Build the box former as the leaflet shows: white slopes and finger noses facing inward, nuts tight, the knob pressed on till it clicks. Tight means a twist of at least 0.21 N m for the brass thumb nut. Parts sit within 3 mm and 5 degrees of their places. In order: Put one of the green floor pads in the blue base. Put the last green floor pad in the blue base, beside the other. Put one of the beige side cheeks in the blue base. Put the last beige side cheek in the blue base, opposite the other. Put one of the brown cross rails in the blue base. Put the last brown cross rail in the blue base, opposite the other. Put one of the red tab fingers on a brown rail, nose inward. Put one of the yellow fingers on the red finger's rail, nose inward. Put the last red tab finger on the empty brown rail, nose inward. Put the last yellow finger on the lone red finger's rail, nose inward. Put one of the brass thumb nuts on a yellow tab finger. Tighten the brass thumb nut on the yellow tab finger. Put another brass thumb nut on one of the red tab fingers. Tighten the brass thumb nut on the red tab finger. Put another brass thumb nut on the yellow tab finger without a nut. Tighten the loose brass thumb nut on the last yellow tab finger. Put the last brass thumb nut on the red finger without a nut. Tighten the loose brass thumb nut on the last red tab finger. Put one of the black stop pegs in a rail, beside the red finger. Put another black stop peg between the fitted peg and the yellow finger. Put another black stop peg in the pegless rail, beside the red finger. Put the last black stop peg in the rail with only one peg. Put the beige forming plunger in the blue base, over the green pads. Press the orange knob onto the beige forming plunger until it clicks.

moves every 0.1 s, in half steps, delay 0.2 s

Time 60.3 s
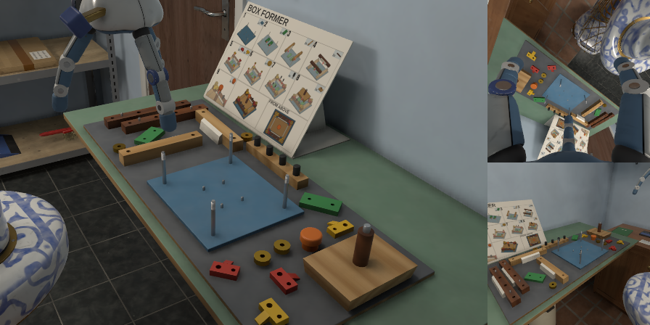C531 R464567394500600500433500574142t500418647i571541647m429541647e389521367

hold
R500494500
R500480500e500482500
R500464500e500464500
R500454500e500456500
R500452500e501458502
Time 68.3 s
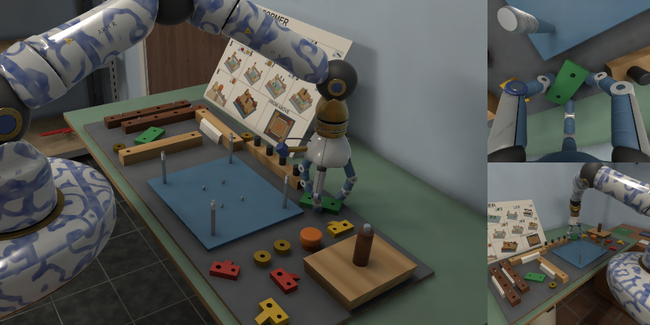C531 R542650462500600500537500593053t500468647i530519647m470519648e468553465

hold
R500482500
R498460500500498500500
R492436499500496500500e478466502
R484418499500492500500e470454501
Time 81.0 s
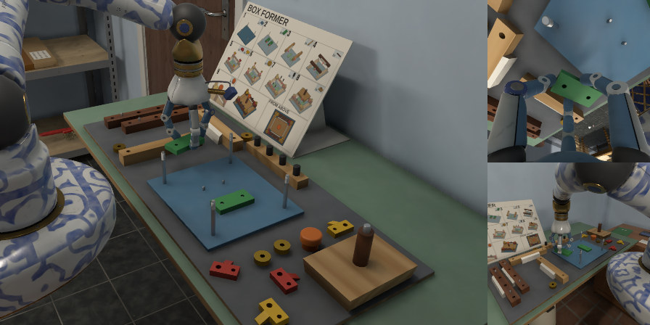C531 R474635494500600501430501428043t500469647i526514647m474514647e395552489

R557518427498522500500e568512508
R548530438500520500500e562518507
R532534459500512500500
R516530479498506498500
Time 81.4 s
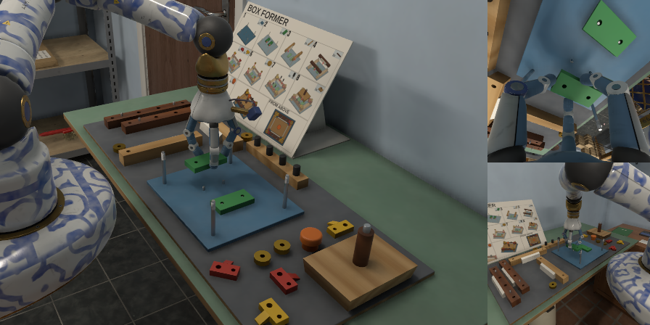C531 R487638478499600501419500441043t500469647i526514647m474514647e409552491

R505518492
hold
hold
hold
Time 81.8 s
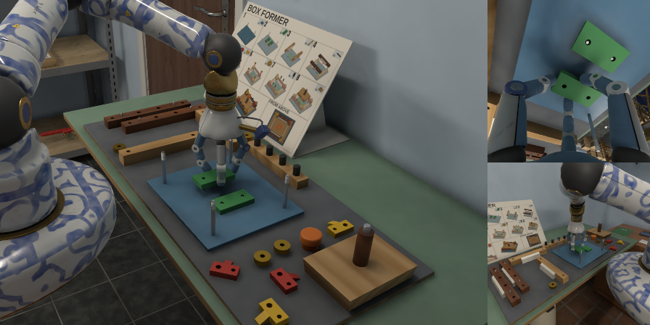C531 R491643473500600500416500445043t500469647i526514647m474514647e416556492

hold
R500500500
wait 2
R500502502
R500506502500498500500
R500510502
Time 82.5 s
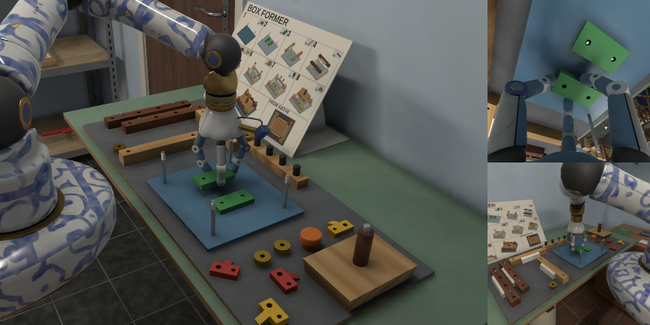C531 R491643473500600500416500445043t500469647i526514647m474514647e415556492

R500510500
R500510500
R500510500
R500510500
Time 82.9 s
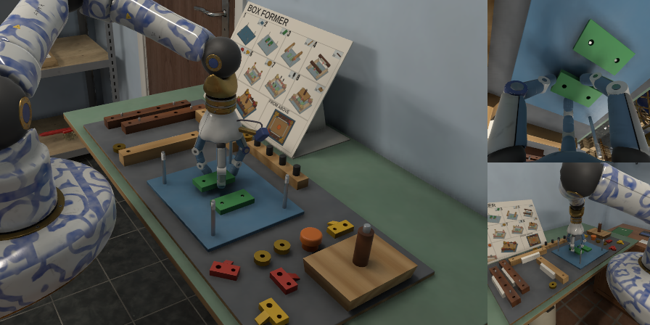C531 R491645474500600500417500444043t500469647i526514647m474514647e416557492

R500510500
hold
hold
hold
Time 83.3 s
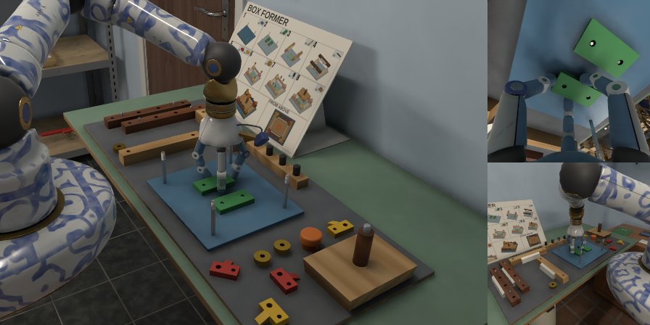C531 R491648474500600500417500444043t500469647i526514647m474514647e416558493

Rt500501500i499500500m501500500
Rt500501500
Rt500499500i501500500m499500500
R500496500t500499500i501500500m499500500
R498480502500498500500t500498500i501501500m499501500
R494460505500492500500t500497500i502502500m498502500e484482495
R480452518500476500500t500494500i505504500m495504500e468474493
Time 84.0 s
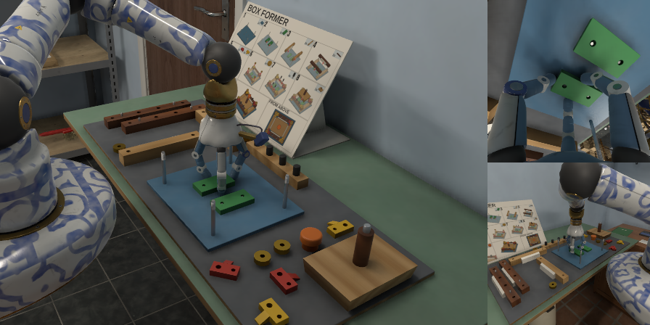C531 R491647474500600500417500444046t500468647i528514647m472514647e416557493

R467454533500458500500t500492500i507505500m493505500e455470490
R456468544500442500500t500495500e447472487
R448486550500434502500e445478487
R445498553500430502500i501501499m499501499e447482487
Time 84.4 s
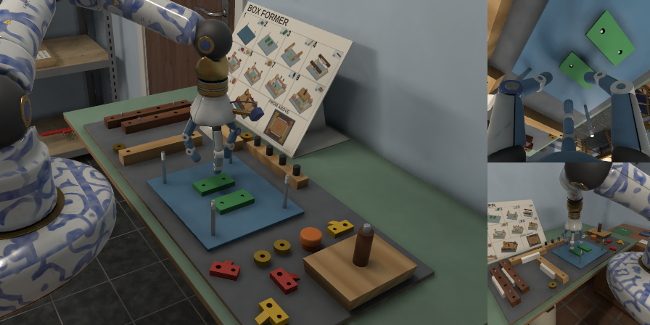C531 R485637479501600500432501427060t500461647i533518647m467518647e409552491

R445502553500430500500e449486488
R445504553500432500500e453488486
R447504554500432502500e459488486
R447504556500430502500e461488485
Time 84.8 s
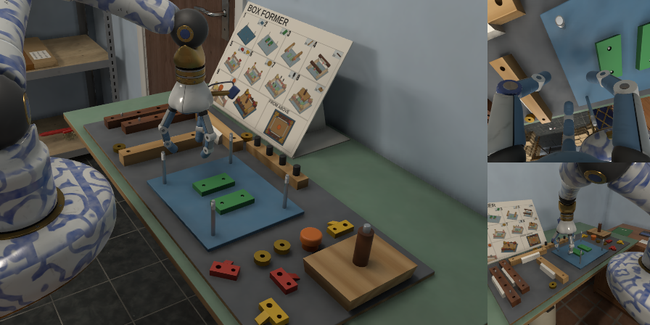C531 R473637491501600500478500402063t500460647i534520647m466520646e397548488

R445504555500430500500e463488485
R447506552500434500500e467490485
R454510546500440502500e475494490
R467516533500458502500
